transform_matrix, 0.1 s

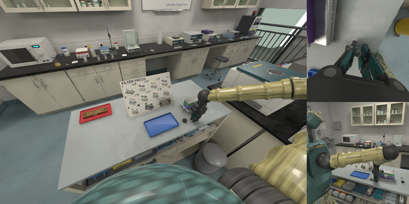R 527 -453 33, 0 0 -100, -98 -19 0, 15. Base. Head -14 44. Camera 131 -21 687, 70 -17 -70, -24 -97 0
matrix: 0.189 -0.982 -0.003 0.527 -0.982 -0.189 0.003 -0.453 -0.003 0.002 -1.000 0.033; gripper: 0.015
base: 0.000 0.000 0.000
head: -0.241 0.768

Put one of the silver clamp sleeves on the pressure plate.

matrix: 0.189 -0.982 -0.005 0.536 -0.982 -0.189 0.001 -0.450 -0.002 0.005 -1.000 0.075; gripper: 0.000
